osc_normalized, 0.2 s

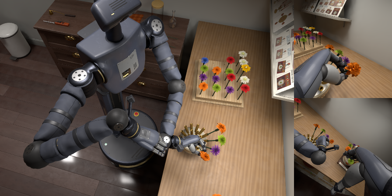R 442 -221 1240, 0 -1 -100, 87 49 0, 96, tips 15 -12 123, 21 106 124, 4 106 125, -13 107 122, -28 104 102. L 614 -17 1006, 76 8 -64, -7 -98 -20, 3, tips 14 -35 124, 24 -51 125, 6 -54 125, -10 -43 56, -22 -42 51. Base. Camera 650 -461 2076, -36 40 -84, 75 66 -1

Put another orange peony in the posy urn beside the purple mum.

[0.000, 0.000, 0.000, 0.000, 0.000, 0.000, -1.00, 0.000, 0.000, 0.000, 0.000, 0.000, 0.000, 0.000, 0.000, 0.000, 0.000, 0.000, 0.000, 0.000, 0.000, 0.000, 0.000, 0.000, 0.000, 0.000, 0.000, 0.000, 1.00, 0.000, 0.000, 0.000, 0.000, 0.000, 0.000, 0.000, 0.000, 0.000, 0.000, 0.000, 0.000, 0.000, 0.000, 0.000, 0.000, 0.000, 0.000]
